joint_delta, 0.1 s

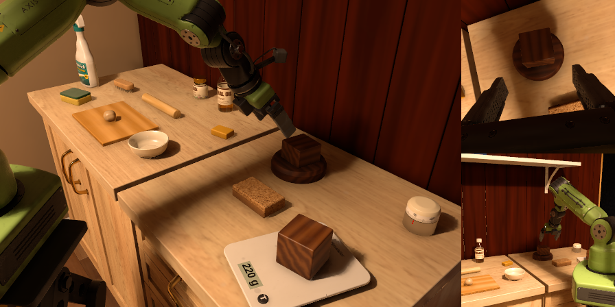R joints 30 57 -47 87 -34 2 -160, 383 -470 1026, 36 -46 -81, -79 -61 0, 94. Torso joints 315. Camera -426 -474 1408, 86 11 -50, 12 -99 0

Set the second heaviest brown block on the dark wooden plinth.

done
